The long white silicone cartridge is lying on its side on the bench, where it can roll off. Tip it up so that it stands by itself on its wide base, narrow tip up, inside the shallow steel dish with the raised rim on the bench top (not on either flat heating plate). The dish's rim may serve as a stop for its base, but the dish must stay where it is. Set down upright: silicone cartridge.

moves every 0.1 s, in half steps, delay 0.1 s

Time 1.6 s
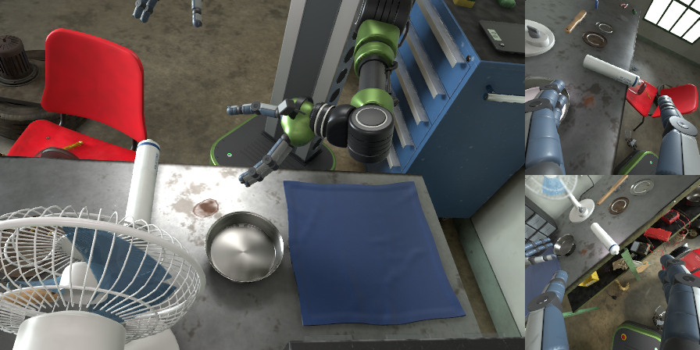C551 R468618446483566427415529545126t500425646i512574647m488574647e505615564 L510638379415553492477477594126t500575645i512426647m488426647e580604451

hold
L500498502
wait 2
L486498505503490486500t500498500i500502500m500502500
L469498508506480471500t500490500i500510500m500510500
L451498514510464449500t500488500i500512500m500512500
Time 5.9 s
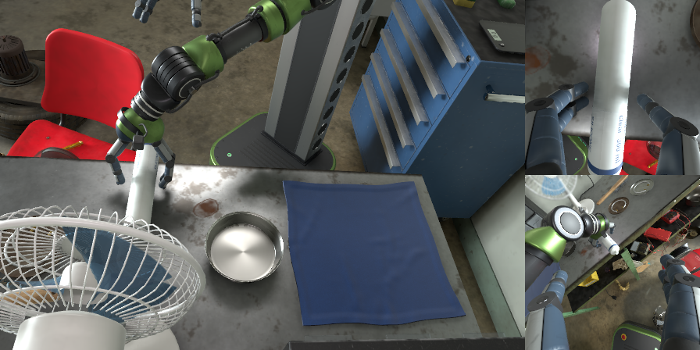C551 R468618446484566427415529545126t500425646i512574647m488574647e505615564 L462671379502592460400500494067t500543646i512460647m488460647e541590454

Lt500495500i500505500m500505500
Lt500495500i500505500m500505500
Lt500495500i500505500m500505500
Lt500495500i500505500m500505500
Lt500495500i500505500m500505500
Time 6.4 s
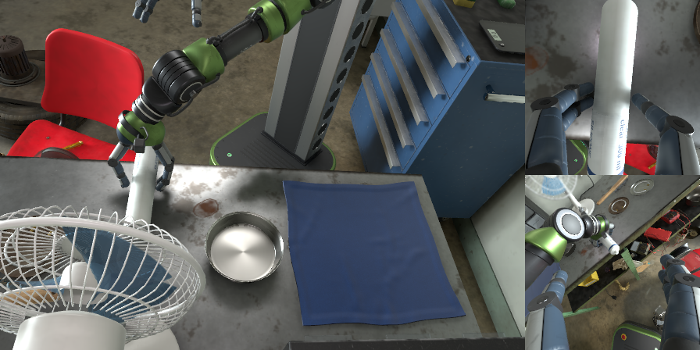C551 R468618446484566426415529545126t500425646i512574647m488574647e505615564 L462672378502592460400499494052t500536646i512467647m488467647e541590454

Lt500495500i500505500m500505500
Lt500494500i500499500m500505500
Lt500495499i500504499m500504499
Lt500485495i500512497m500511497
Lt500476491i500520494m500519494
L502484502t500474490i500522494m500521494
